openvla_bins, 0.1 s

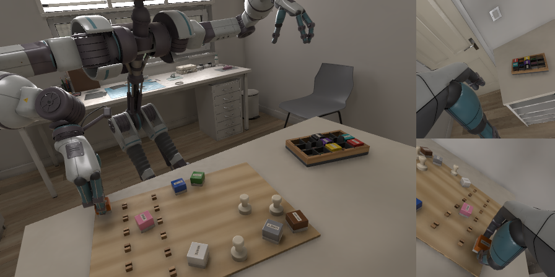R -266 157 581, 12 90 42, 42 34 -84, 16, tips 22 32 153, 23 83 155, 9 54 86. L 340 -414 981, 10 89 44, -70 -26 67, 119, tips 22 14 152, 30 -130 154, 6 -130 154. Camera 425, -10 -89 -44

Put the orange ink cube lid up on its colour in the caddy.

138 117 126 128 130 129 2 128 128 128 128 128 128 128 128 128 128 128 128 128 128 128 255 128 128 128 128 128 128 128 128 128
